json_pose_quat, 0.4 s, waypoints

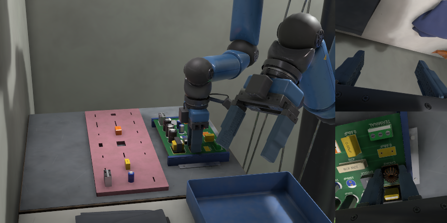R 361 -76 42, 0 0 -100, 36 93 0, 30. L 607 379 315, 65 20 -73, -7 98 20, 94. Base. Camera 1129 908 700, -52 -75 -41, -83 55 3
{"right": {"position": [0.361, -0.076, 0.042], "rotation": [0.001, -0.186, -0.983, 0.001], "gripper": 0.030}, "left": {"position": [0.607, 0.379, 0.315], "rotation": [0.349, 0.001, 0.931, 0.108], "gripper": 0.094}, "base": [0.000, 0.000, 0.000]}

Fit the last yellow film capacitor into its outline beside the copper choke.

{"right": {"position": [0.362, -0.076, 0.073]}, "left": {"rotation": [0.350, 0.001, 0.931, 0.107]}}
